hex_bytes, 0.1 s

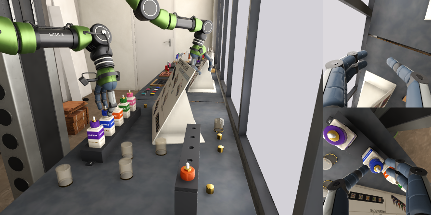R -201 242 731, -15 97 20, -59 -25 77, 35, tips 0 -26 146, 12 25 147, -12 26 147. L 238 197 1247, 34 94 -7, -94 34 1, 40, tips 0 29 146, 12 -28 147, -12 -28 147. Base. Camera 377, -1 32 95, 100 2 0

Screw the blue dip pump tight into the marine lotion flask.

8008008007FB89A53FBAD800800800800800800800800800800800800800800800AE5800800800800800800800800800800800800
